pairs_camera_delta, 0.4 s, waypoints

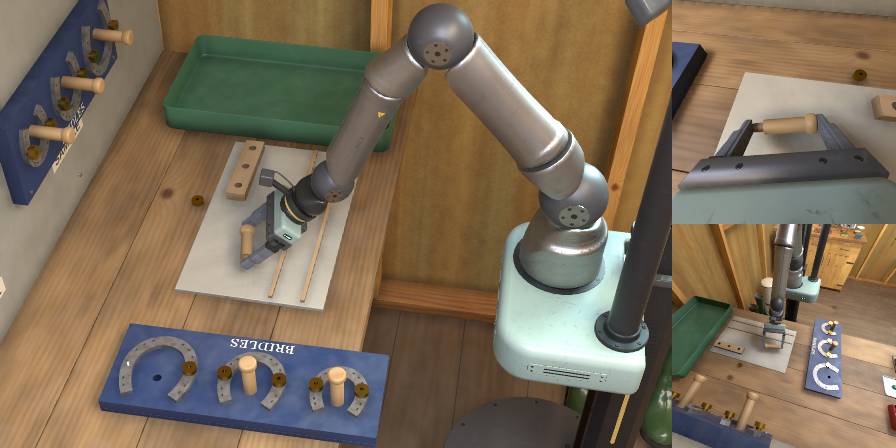R -164 36 1887, -71 50 50, -3 -73 69, 90. Base. Camera 1373, 0 -72 -69

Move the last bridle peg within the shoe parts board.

position x=+0 y=+11 z=+5 rotation rx=+0.5 ry=+1.7 rz=+1.3 grip=-10 | base forward=+0 left=+0 turn_left=+0.0
